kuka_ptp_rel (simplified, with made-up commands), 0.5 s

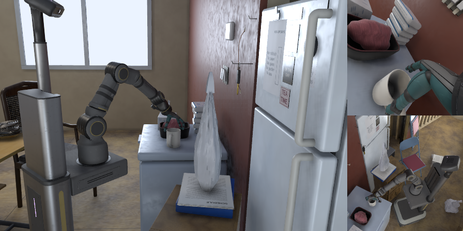R joints 7 25 10 103 -43 23 56, 571 -14 950, 0 0 -100, 94 -33 0, 81, tips 13 -15 101, 18 91 103, 3 94 103. Torso joints 553. Camera -647 -1139 1465, 71 66 -25, 68 -73 1

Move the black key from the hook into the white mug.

PTP_REL {A1 0.68, A2 -4.70, A3 0.07, A4 -9.31, A5 -1.73, A6 17.73, A7 -14.48}
GRIP(78.3)
SET_thumb({thumb_x -0.1, thumb_y 5.4, thumb_z 1.4})
SET_index({index_x -0.1, index_y -5.3, index_z 0.0})
SET_middle({middle_x 0.1, middle_y -8.8, middle_z 0.2})
